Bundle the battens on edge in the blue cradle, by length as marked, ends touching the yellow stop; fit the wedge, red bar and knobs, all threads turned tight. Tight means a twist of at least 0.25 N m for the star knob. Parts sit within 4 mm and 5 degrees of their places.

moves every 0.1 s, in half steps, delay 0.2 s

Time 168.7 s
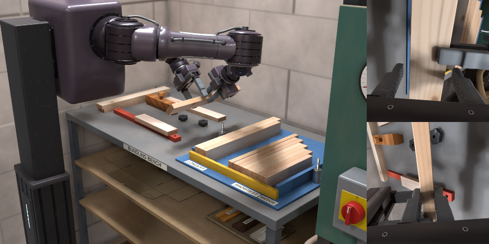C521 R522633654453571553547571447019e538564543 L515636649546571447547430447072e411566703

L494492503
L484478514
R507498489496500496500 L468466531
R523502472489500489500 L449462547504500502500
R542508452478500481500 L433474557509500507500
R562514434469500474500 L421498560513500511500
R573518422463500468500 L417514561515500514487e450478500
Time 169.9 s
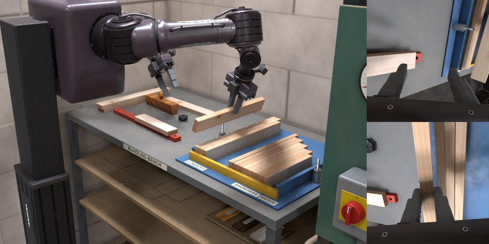C521 R547640628485597517564523427019e538550548 L483633675536584460556446437059e383557703

R566522429467500472500e491486541 L417516561516500516500
R548514449476500479500e494500532 L416516563516500516500
R528508467485500486500 L414518563517500514500
R510504483 L415516561517500514500
L415516561517500514500
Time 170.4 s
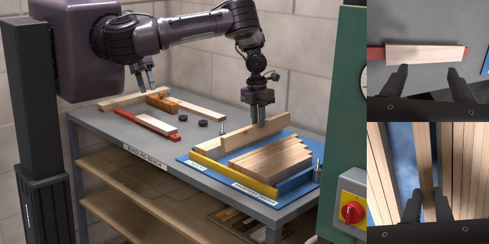C521 R565646611510599489565485426019e536547554 L460638693524594474562465430059e370557700

L417516561517500514500
L417516561517500514500
L416516563517500514500
L419516561517498514500
L421514556515498514500
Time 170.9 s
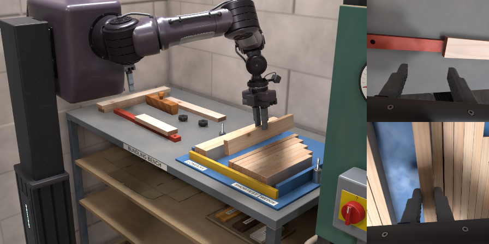C521 R565646610511599488565483426019e536547554 L436643710511599488565484426059e359558695

L434510547513500511500
L452506533509500509500
L472502519506500505500
L489500505504500502500
hold
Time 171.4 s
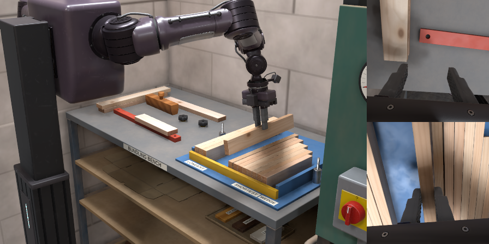C521 R565646610511599488565483426019e536547554 L418646724501600499567499426059e354559692

hold
L500498498
R498506498498500498500 L505500509
R496520498496500496500 L515502528
R496538500494500495500 L528506551
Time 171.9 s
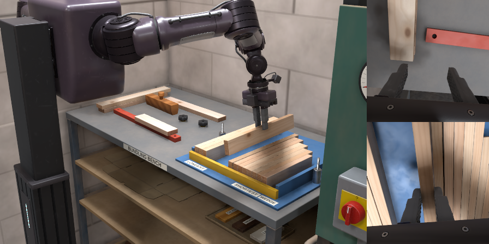C521 R565647610512599487565483426019e536547555 L418647724500600500567500426059e355559692

R496552500493500493500e496516522 L542510573e576492539
R498554498493500493500e492532537 L551514586e592490540
R498540498494500497500 L552512592e605494536
R495524493 L549516588
R494508485 L543528579
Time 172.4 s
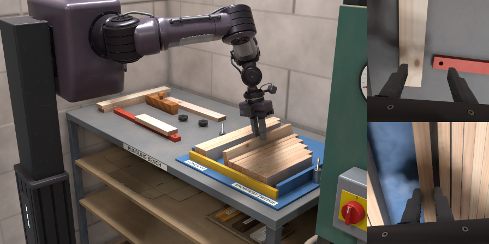C521 R565659610516597481564475427019e535554562 L428650744500600499567500426059e375557701

R492502479 L530546556
R492502481 L513562526
R492500485500500500510 L502564504
R489500487498500500504 L496548496
R489500489 L497526494
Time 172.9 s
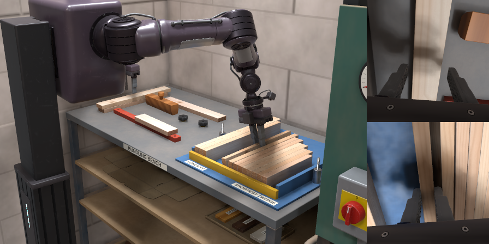C521 R564662608517597482564475427019e536554559 L436663760500600500567500426059e396564704

hold
hold
hold
L500500498500500500460
L500500498500500500460
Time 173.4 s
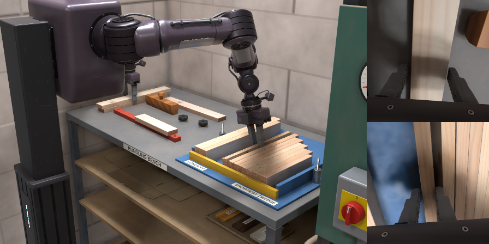C521 R562661606517597481564475427023e536555559 L436668760500600500567500426059e397566704

L498498496500500500460
hold
L498496496500500500460
L500496496500500500490
R500494498 L500484496500500500490
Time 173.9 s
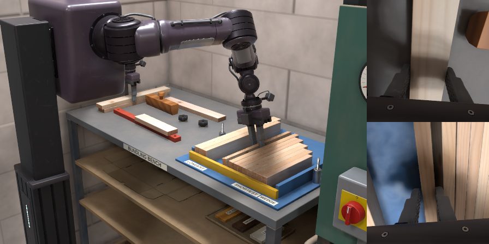C521 R563662607517597481564475427023e536555559 L436668760500600500567500426050e397566704

R500488500 L498462496500500500490
R500480502 L498436496
R500472500 L499412494
R498464498500500500520 L508404481498500498500
R498456496 L525414458494500495500
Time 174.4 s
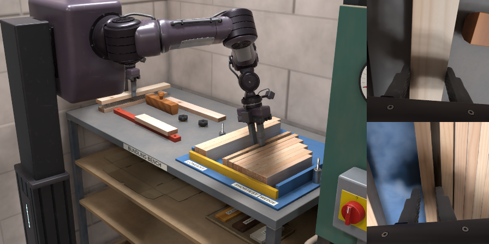C521 R563659608517597481564475427023e536553559 L436658760500600500567500426049e393560704

R496450502504500502500 L542440434491500493500
R489448509507500507500 L554470417489500489500
R480454518513500511500e500490500 L561488408487500487500e494498499
R471462529517500514500e502486486 L563494404485500488500e500500498
R468472533520500516500 L565492405485502488500e508504503
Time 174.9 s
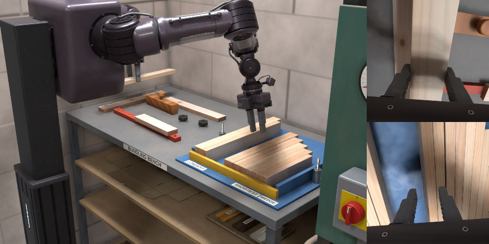C521 R561646610513598485565480426043e536546554 L447643745507599493567490426049e386556704

R466480534522500519500 L563492404485502486500e506508499
R466484534522500519500 L563492406485500486500e508506503
R464484534520500518500 L561492406485500486500
R466482534520500518500 L563490404485500486500
R466484536522500519500 L563492406485500486500
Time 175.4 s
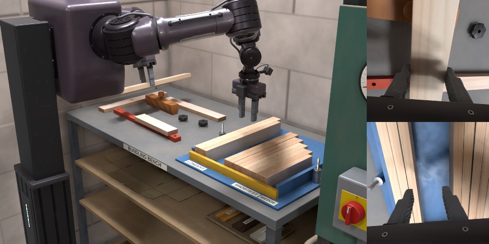C521 R552639620497600504566505425043e537546548 L465641719519596479564472428049e386557704

R466484534522500519500 L563492406485500486500
R466482534522500519500 L563490406485500488500
R466480534522500519500 L563490406485502488500
R464482534520500518500 L561490406487502487500e532510502
R466480534520500518500 L561490406487500487500e536510502
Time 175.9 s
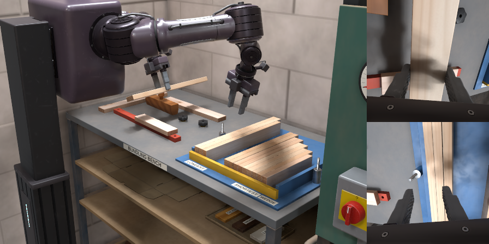C521 R543635630479595523563531429043e538550543 L483639694529589466560455433049e391561704

R466480534522500517500 L561490408485500486500
R466480534522500517500 L561490408485500486500
R466480534522500519500 L561490408487500487500
R466480536520500518500 L560490410487500489500
R464484536520500518500 L558490414487500489500
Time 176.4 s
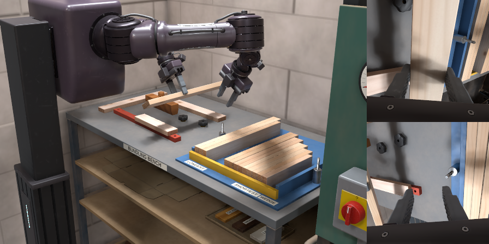C521 R533630641464584541555555437043e539556539 L501637669540580455553440440049e401566704

R466494534517500514500 L546492429489500489500
R470506531511500509500 L532492447491500491500e531512493
R473514525508500505500 L517494470
R478518520 L505496489498500498500
R484518514
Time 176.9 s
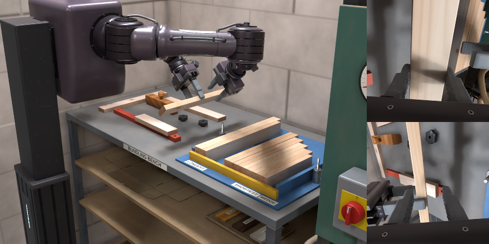C521 R525629650453571552547570446043e538562541 L514636649546571447547430447049e410570702

R489514511500502500500e502502520
R491508505
hold
L498496498
hold
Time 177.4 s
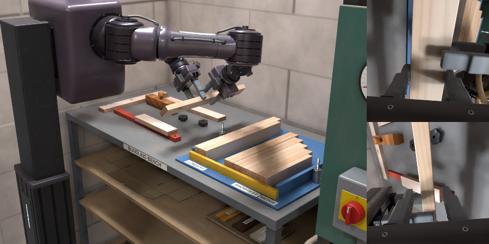C521 R522632654453571553546571447043e538564543 L515636649547571447547429447049e410570702

hold
R498500498500500500472
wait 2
R496498500
hold
R498498498
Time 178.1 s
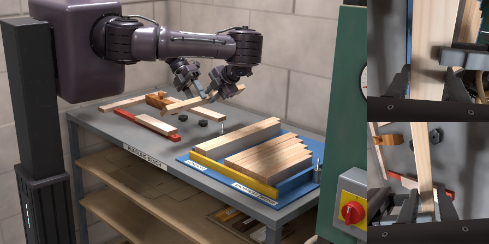C521 R522633654453571553546571447019e538564543 L515636649547571447547429447049e410570702

L498498498500500498523
R498498498500500500494
hold
hold
hold
hold
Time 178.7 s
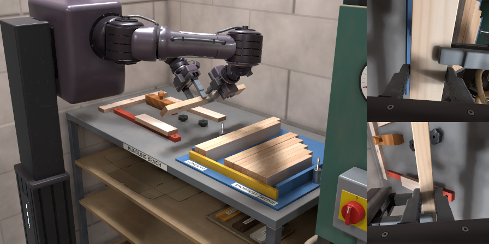C521 R522633654453571553546571447019e538564543 L515636649547570447547429447068e410570702

L493492505
L484478514
R509500491496500496500 L468466531502500502500
R527502477491500491500 L450464547504500504500
R549506459484500484500 L435476557507500507500
